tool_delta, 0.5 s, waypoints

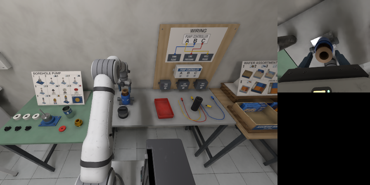R -119 610 718, 0 100 0, 96 0 -29, 77. Base. Head -91 41. Camera 749, 0 66 75, 100 0 0

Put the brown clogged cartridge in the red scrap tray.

R499500510500500500460 B500500500
